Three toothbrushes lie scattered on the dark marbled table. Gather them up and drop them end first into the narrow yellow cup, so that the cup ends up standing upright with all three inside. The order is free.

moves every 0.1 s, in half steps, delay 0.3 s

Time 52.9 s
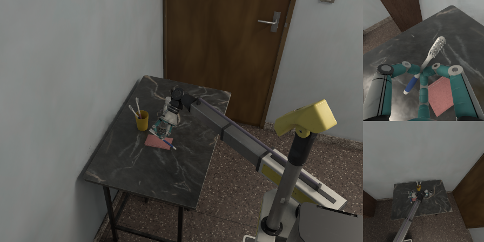C544 R479854584453564439465550579005t500484633i507504632m495504633e524814600

R464430564507508555500
R464432566511510554500
R465434568515510552500
R464438571520512550500
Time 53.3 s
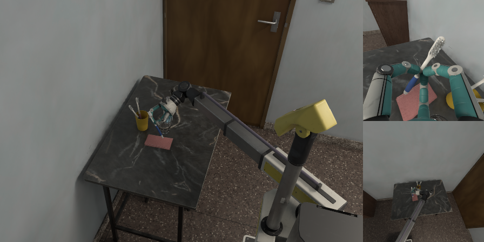C544 R471839598429540442451532581004t500484633i507504632m495504633e529814612

R466450570526512544500
R467464563527510535500
R473482550525508523500t500506496i493496494m508494493
R481494537522506513500t500505497i494497496m507495495
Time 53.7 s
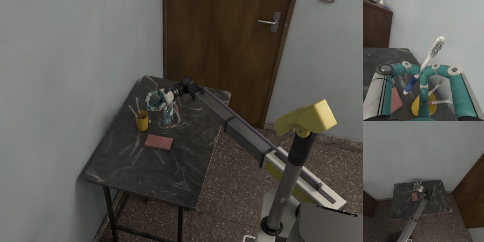C544 R462825613414518451451502587004t500484633i507504632m495504633e531814621

R492498518513504506500
hold
Rm507495494
Ri494497495
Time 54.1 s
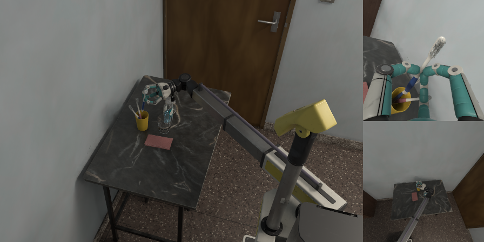C544 R457822623410512458457479588005t500484633i507504632m495504633e528814627

hold
hold
R497514499502500493500
R495530498505500485500
